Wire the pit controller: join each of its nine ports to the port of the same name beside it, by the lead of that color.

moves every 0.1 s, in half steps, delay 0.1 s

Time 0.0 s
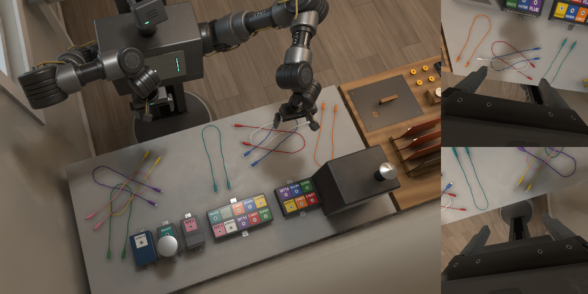C571 R449796387500600500403500475110e387719370 L570799379500600500403500475110e571724442

hold
R500496500 L500496500
R500488500e500488500 L500488500e500488500
R500478500e500476500 L500476500e500476500
R498466500e500464498 L498464500e502464500
R498456500e500458500 L498456502e500458500
R500446500e499452504 L498446500e496450501
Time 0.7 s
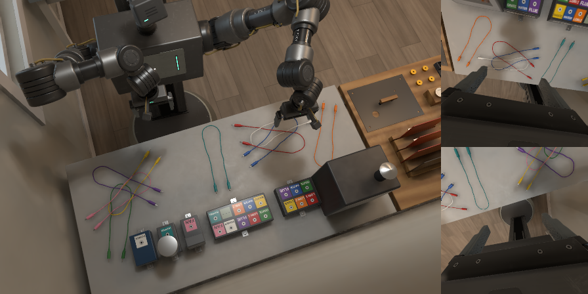C571 R449791387500600500403500475110e387713370 L570793378500600500403500475110e571717442

R500446502e499452504 L500446500e496450501
R500448502e499452504 L500448500e496452501
R500456500e500456500 L500456500e500456500
R500458500e500456500 L500458500e500456500
R500456500e500456500 L500456500e500456500
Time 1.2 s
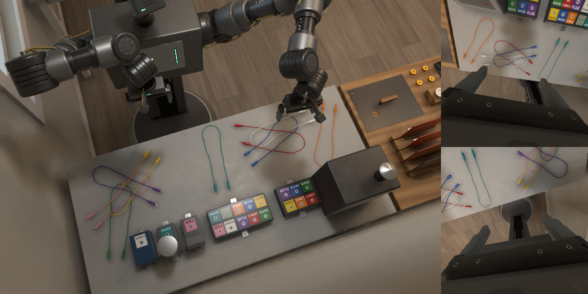C571 R449778387500600500403500475110e387701371 L570781379500600500403500475110e570705442

R500456500e500458500 L500456500e500458500
R500458500e500458498 L500458500e500458500
R500458500e500456500 L500458500e500456500
R500456500e500454500 L500454500e500454500
R500452500e500454500 L500452500e500454500
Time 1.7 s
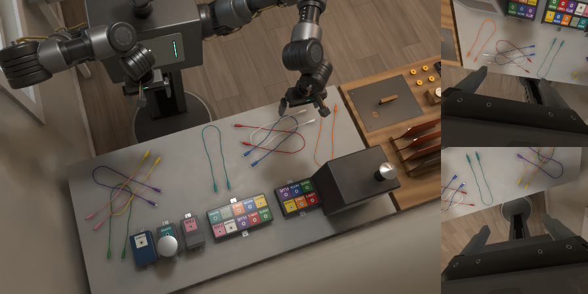C571 R449767387500600500403500475110e387690371 L570770379500600500403500476110e570694442

R498454500e500456500 L498454500e500456500
R498456500e500456500 L498458500e500458500
R500460500e500458498 L500460500e502458500
R500458500e502456498 L500458500e502456500
R500456500e500454500 L500454500e500454500
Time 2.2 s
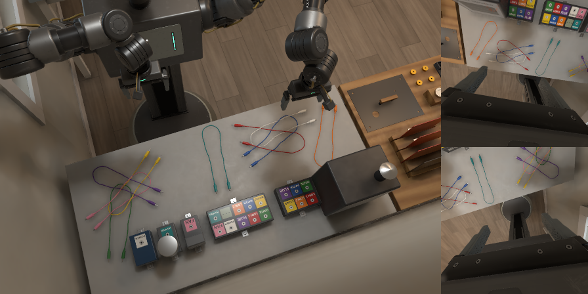C571 R449756387500600500403500475110e387679371 L570759379500600500403500475110e570683442

R500454500e500454500 L500452500e500454500
R498458500e502456498 L500458500e502456500
R498468500e503462493 L498468500e506462499
R500480500e503474493 L500482500e506476499
L500492500
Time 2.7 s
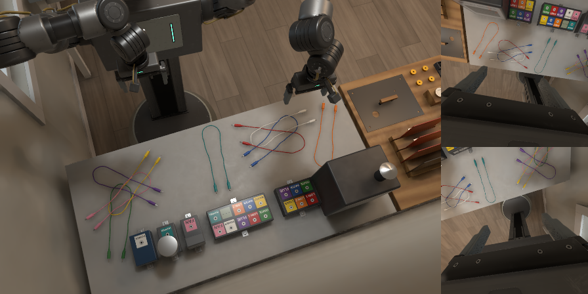C571 R449746387500600500403500475110e387669370 L570749379500600500403500476110e571674442

hold
hold
hold
hold
B500500502
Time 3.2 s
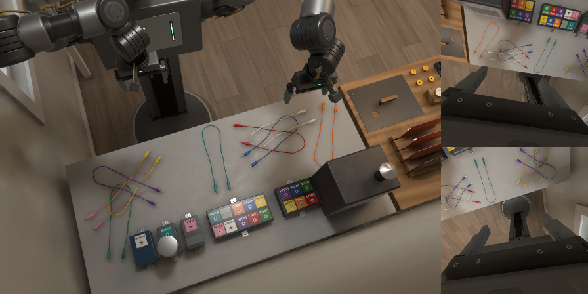C571 R449746387500600500403500475110e387669370 L570749378500600500403500475110e571673442

B500500510
B500500524
L503500504 B500500540
B500500553
R505498505 B500500563
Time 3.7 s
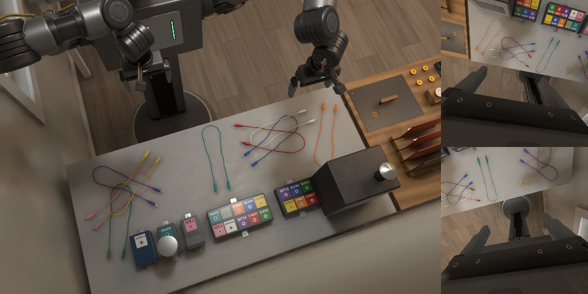C571 R455746387500600500405500467110e397669365 L576749389500600500405500468110e573673455

L503500504 B500500571
B500500574
L498498502 B500500575
B500500571
R498500500 L498498500 B500500567
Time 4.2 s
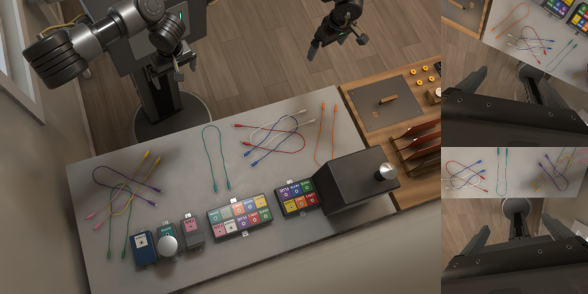C571 R475746395500600500417500444110e425669357 L592749428500600500417500444110e571674491

B500500557
B500500544
B500500530
L497498494 B500500515
R495500495 L497498492 B506500504
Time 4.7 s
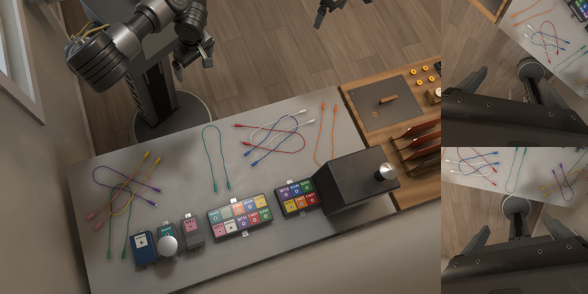C571 R486746402500600500427500431110e440669357 L596749453500600500427500432110e566674509

B519500499
B535500499
B547500500
B553500500
B551500500
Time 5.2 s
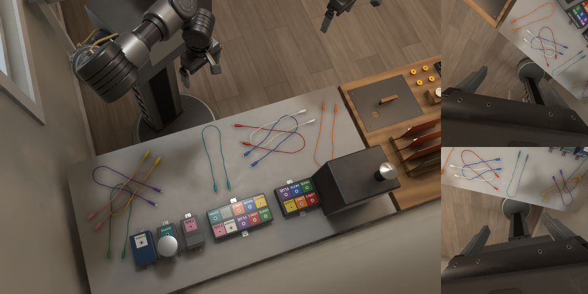C571 R496746391500600500428500431110e453669343 L606748443500600500428500431110e579673496

L500500500 B542500500
B527500500
B511500498
B501500489
B498500474
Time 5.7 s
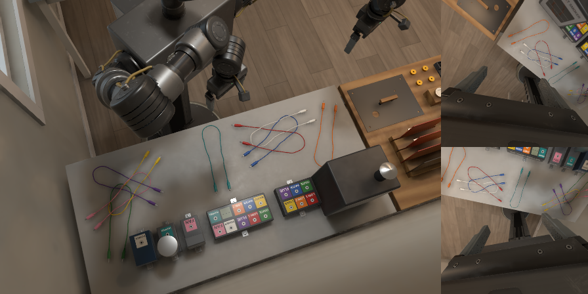C571 R508746378500600501427500431110e461669334 L618749430500600500427500431110e588673486

L496498499 B499500457
R502502489 B500500444
B501500434
L500500490 B500500428
B500500427
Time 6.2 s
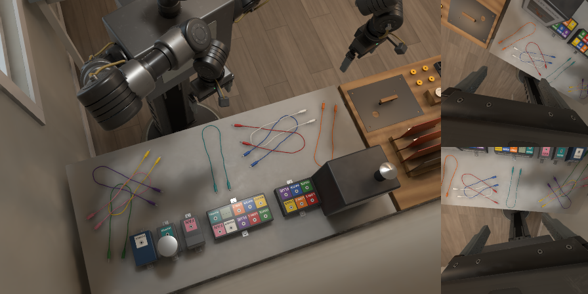C571 R495746371500600500416500446110e438669336 L612749402500600500416500446110e593673459

B500500430
B500500436
B500500446
L504502499 B500500459
L504502501 B500500476
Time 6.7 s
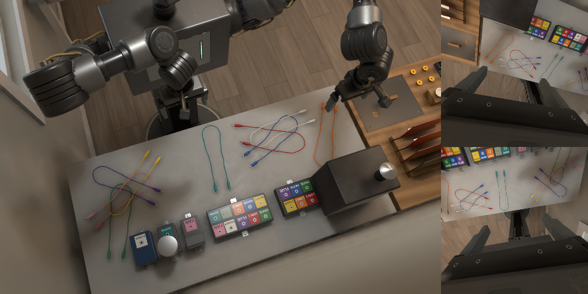C571 R477746366500600500406500466110e416669344 L598748368500600500406500467110e593673430

L503500506
R503498506
hold
L502500502
hold
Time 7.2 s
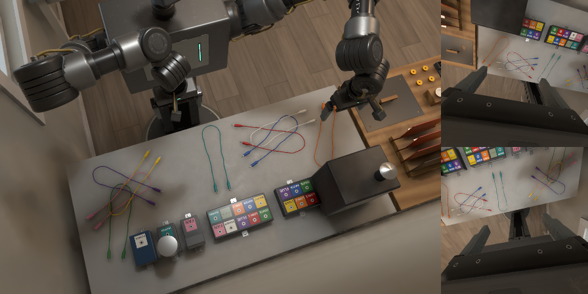C571 R475746366500600500405500469110e414669345 L596749365500600500405500469110e593673428

L498500498
hold
hold
hold
hold
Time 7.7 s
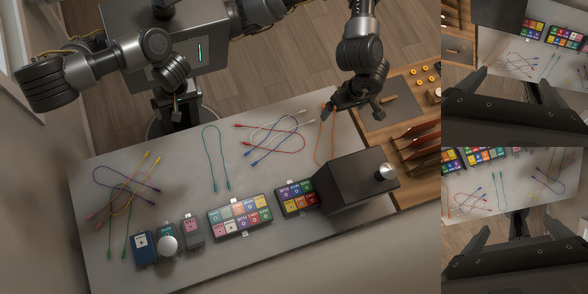C571 R475746366500600500405500469110e414669345 L596749365500600500405500469110e593673428

hold
R505522495500518500460
R513546492500540500460
R522578486498566500460
R529598481498586498460
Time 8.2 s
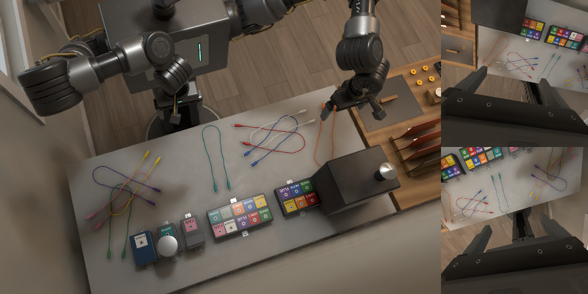C571 R477752365500600500401500486087e419673341 L596749365500600500405500469110e594673428

R533614476498596498460
R534618476497600496460
R532616474497600496500e563576467
R530616475495602497500
R530616475495602495500
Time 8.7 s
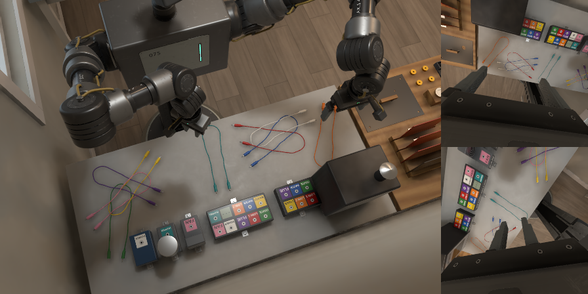C571 R484777359500600498418501557026e432689332 L596749365500600500405500469110e594673428

R532616474495602493500
R530616473495602493500
R530616471492602491500
R528616471492600489500
R528618471490600488500
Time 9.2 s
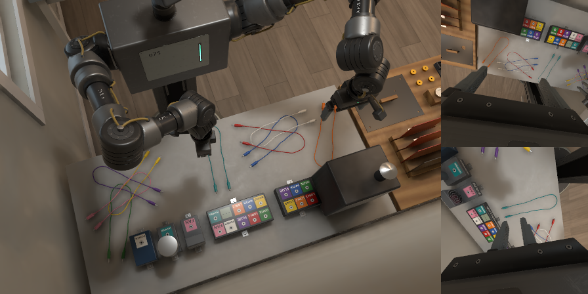C571 R493809352501600493501507600026e448717325 L596749365500600500405500469110e594673428

R526616471487600486500e536596500
R526614471485598482500e540596511
R526616471480598477500
R524614474473592472500
R520614476464584466500
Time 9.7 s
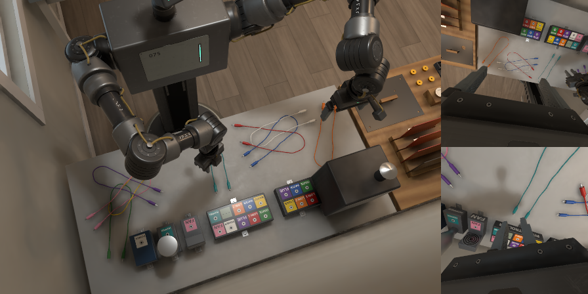C571 R498836346503598481570511570026e455737327 L596749365500600500405500469110e593674428

R515608481455570463500
R509590490456550467500
R504564497463530476500
R502534498477514486500
hold
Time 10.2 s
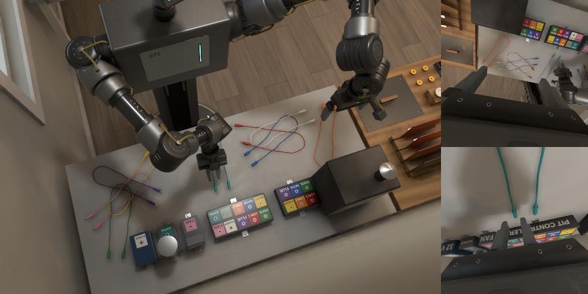C571 R502860343510585448598502521026e468763340 L596749365500600500405500469110e593674428

hold
hold
hold
R505518481
R508538464e467534485
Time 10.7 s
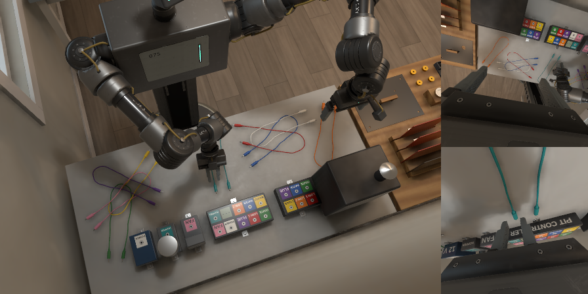C571 R502862342511582444598500519026e469766342 L596749365500600500405500469110e593674428

R507546460e457550485
R503540471e462546488
R502526486e477530494
hold
hold
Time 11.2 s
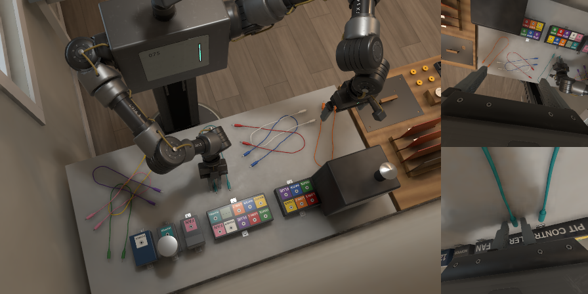C571 R503871335511582444598500519026e462774340 L596749365500600500405500469110e594673428

R500498502500500500474
hold
hold
hold
hold
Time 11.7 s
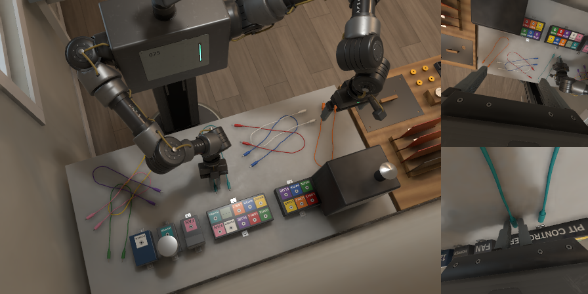C571 R503870335511582444598500519012e462774340 L596749365500600500405500469110e594673428

hold
hold
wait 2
R500478500
R500456500
R500444500
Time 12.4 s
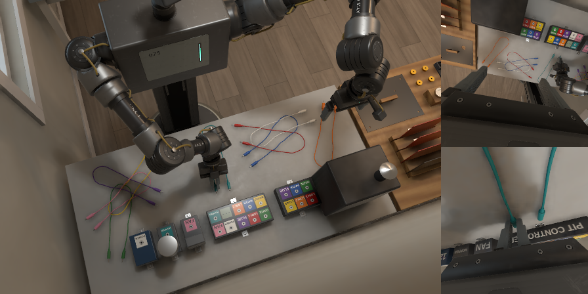C571 R503866335511582444598500519011e462772339 L596749365500600500405500469110e594673428

R498448500
R500466500
R500484498
hold
hold
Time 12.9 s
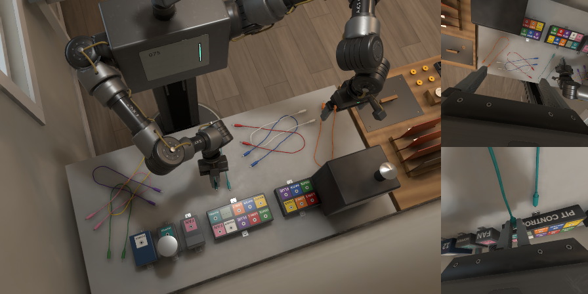C571 R503859335511582444598500519011e463768337 L596749365500600500405500469110e594673428

hold
R500476498500500498500e514466500
R499450494501504494500e515438491
R500434486506520475500e498422476
R497436480511536456500e469436459
R494448477518550438500e438462446
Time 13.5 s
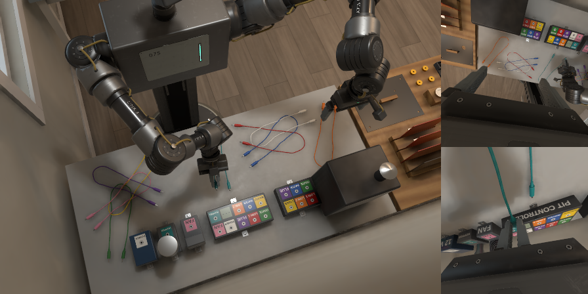C571 R503851334514582444599493514011e464758335 L596749365500600500405500469110e593673428

R494464479525554431500e415490441
R496474474528558428500
R497478472532558428500e377530442
R499480468539556431500e351542446
R498484464541552432500e338546456
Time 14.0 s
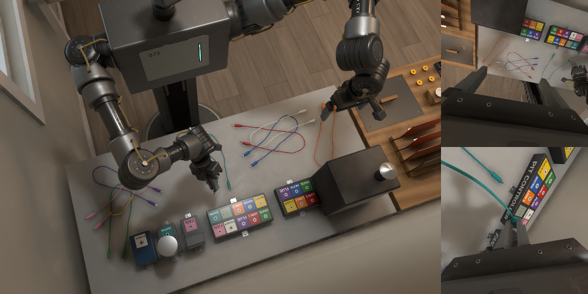C571 R502841327538578450569441458011e436758319 L596749365500600500405500469110e594673428

R498486454546552434500e337544471
R498488450550552433500e346546487
R500488441554550434500e360546501
R502490441556546438500e382548512
R504494439559544439500e404550520
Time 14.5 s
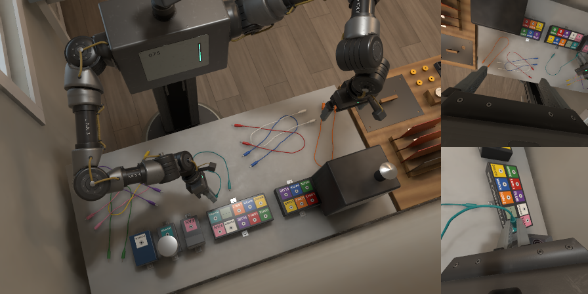C571 R502838315559570459505447415011e401768316 L596749365500600500405500469110e594673428

R505506442559542443500e425552525
R503538455553534453500e452562530
R503570469544524462500e475572535
R502578488529514477500
R501564496516508487500
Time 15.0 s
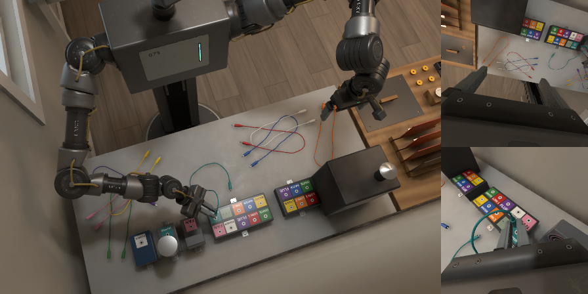C571 R502844304574559468466491406011e391780322 L596749365500600500405500469110e594673428

R503536504
R501516504
hold
hold
R500500500
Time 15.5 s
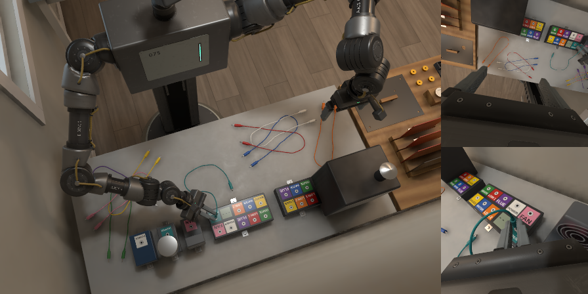C571 R502853303576557469462500407011e391787325 L596749365500600500405500469110e594673428

R500504500
R502508500
R502514502
R500514500
R498514500
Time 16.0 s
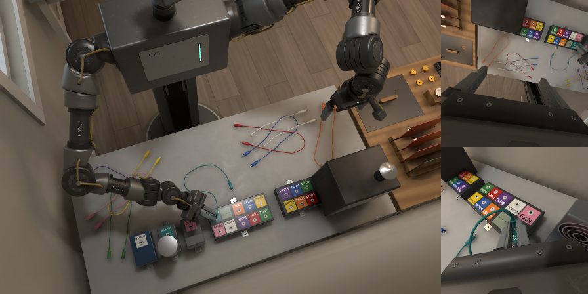C571 R503855303576557469462500407011e392787326 L596749365500600500405500469110e594673428

R500512500
R500510502
hold
hold
hold
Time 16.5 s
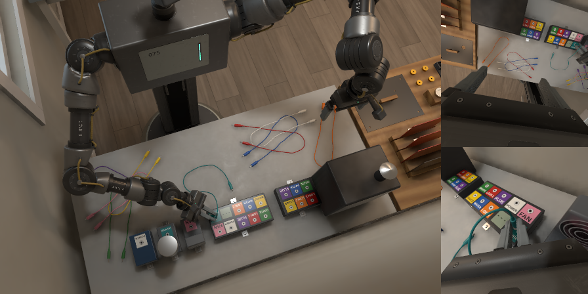C571 R503856303576557469462500407011e392789327 L596749365500600500405500469110e594673428

R500514500
R500520500
R500520500
hold
R498518500503500504500
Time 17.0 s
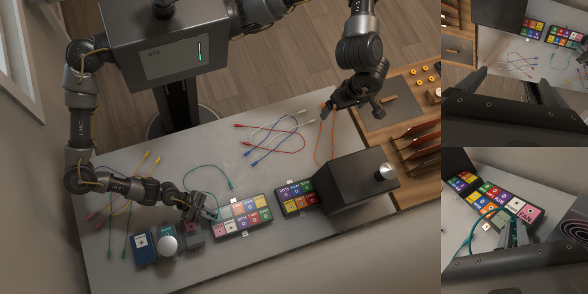C571 R503856303577556468462500407011e392790327 L596748366500600500405500469110e594673428

hold
hold
R498528500
R498534500
R496536503
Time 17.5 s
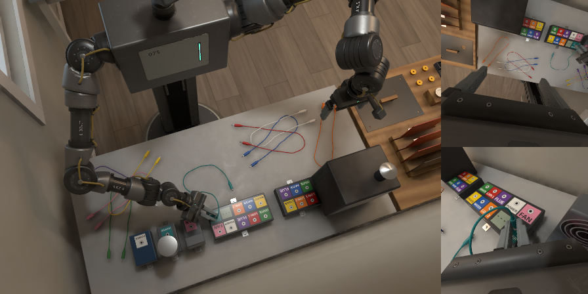C571 R503857303578554468462500407011e392790327 L596748366500600500405500469110e594673428

hold
hold
hold
hold
hold
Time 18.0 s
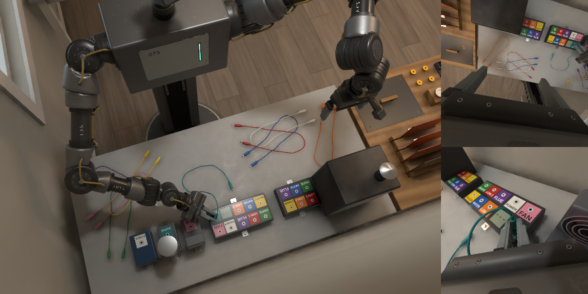C571 R503858303578554468462500407011e392791328 L596749366500600500405500469110e594673428

R498510500
R498498500e502484489
R498496500e502484489
hold
hold
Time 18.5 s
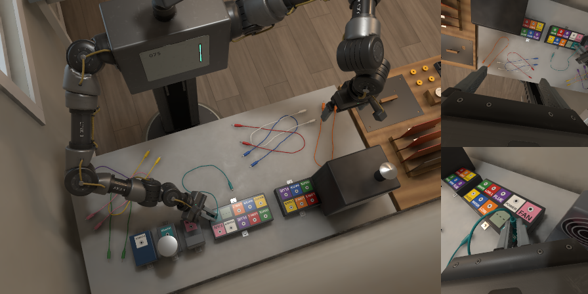C571 R503858303576557469462500407011e393789327 L597749365500600500405500469110e593674428

hold
hold
R500498500500500500510
R500500500500500500515
hold
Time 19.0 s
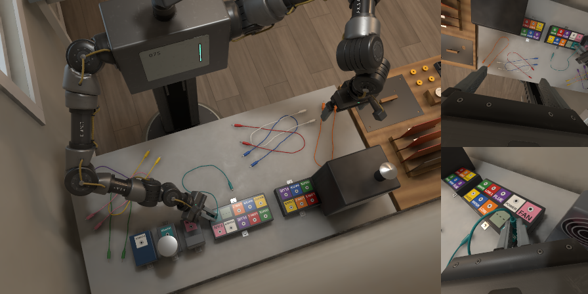C571 R503858303576557469462500407013e393789327 L596749365500600500405500469110e593673428

hold
hold
R498498500
R483484507
R464466514498498500500
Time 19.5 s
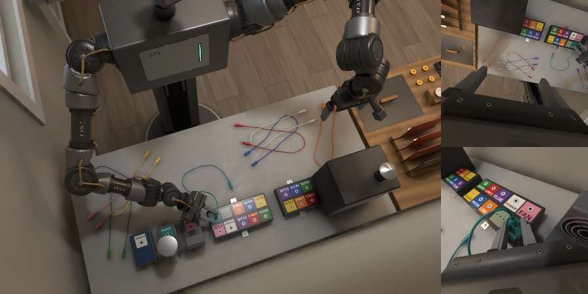C571 R502857304576558469462500407026e392789326 L596749365500600500405500469110e593673428

R448434519494496501500
R447412523487490504500e435442485
R467414530466474514500
R492438538445460523500
R516478544432450532500
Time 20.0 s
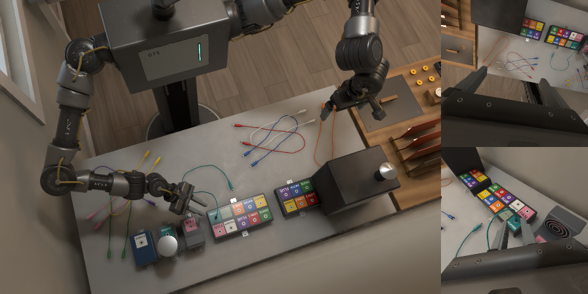C571 R492841309576557469474483405026e380779324 L596748365500600500405500469110e594673428

R530504546428448532500
R534518547426446533500e555502489
R534520547427446535500e563500487
R534518547427448537500e567498489
R535518549429450536500e574500492
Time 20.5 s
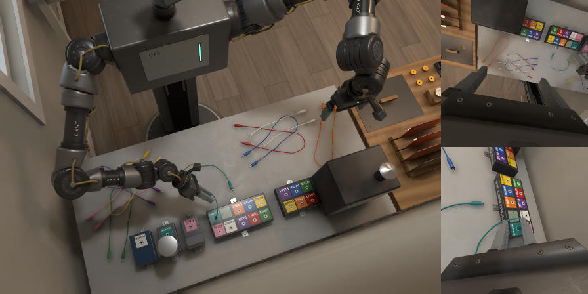C571 R501843322573559466531427440026e393777320 L596749365500600500405500469110e593673428

R535518549429450538500
R537518549428450543500
R537518549431452548500
R537520551432456552500
R535520551436462555500e594532527
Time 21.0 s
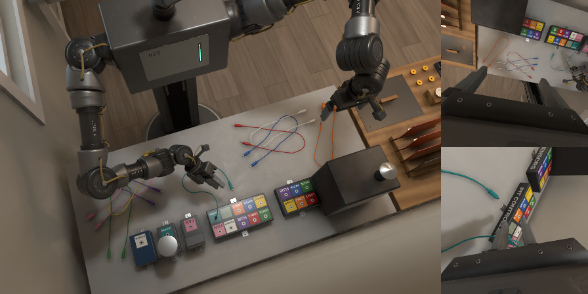C571 R510847334565564458572431508026e417775319 L596749365500600500405500469110e593673428

R535518549443470558500e561598561
R527524540453484561500e541654599
R519534529461498559500e548660630
R512546524469506556500e559630632
R507552515477510546500
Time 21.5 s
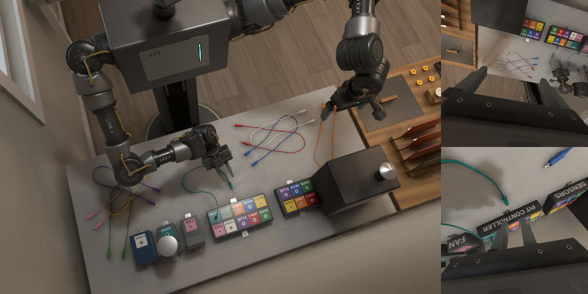C571 R516854343537570439592483536026e431805343 L596748365500600500405500469110e594673428

R503550508485510533500
R498532500
R498512500497502505500
R496500499
hold
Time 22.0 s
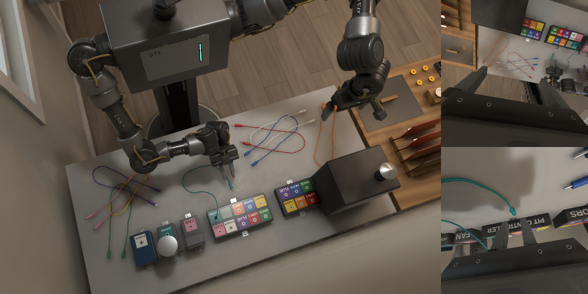C571 R517861344523570433594500533026e438808351 L596749365500600500405500469110e594673428

R500500500
R504514489502498500500
R508534474502494500500
R507546466500494500500
R507544470500496500500
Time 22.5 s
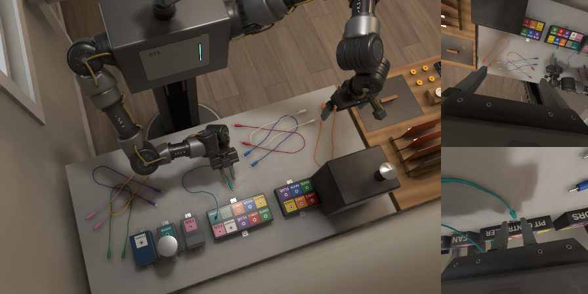C571 R518866340525571434594500535026e441803346 L596749365500600500405500469110e594673428

R506528485
R503512495
hold
R498500500500498500474
hold
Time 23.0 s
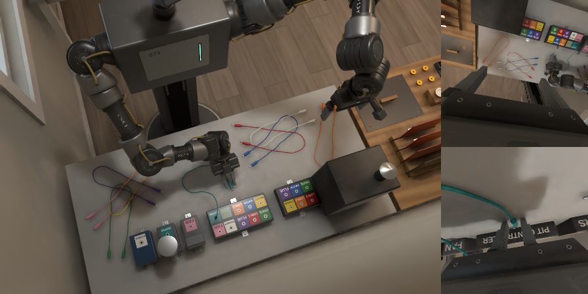C571 R519870338526571434593500536026e443801345 L596749365500600500405500469110e594673428

R498500498500500500500
R500500500
hold
hold
hold
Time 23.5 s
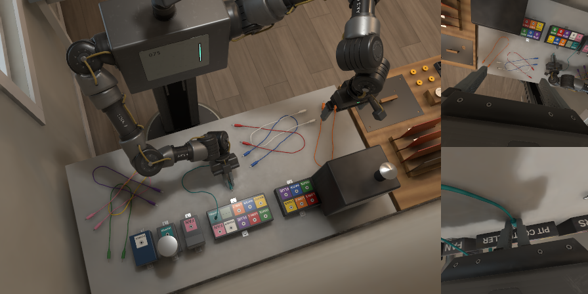C571 R518870338526571434593500536011e443801345 L596749365500600500405500469110e594673428

R500478500
R500456500
R500442500
R498446500
R498466500
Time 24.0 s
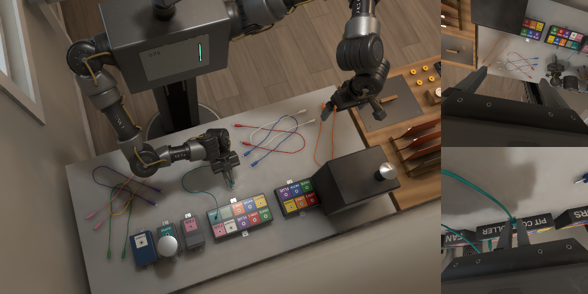C571 R518862338526571435593500537011e440803345 L596749365500600500405500469110e594673428

R500486500
hold
hold
hold
R487478496
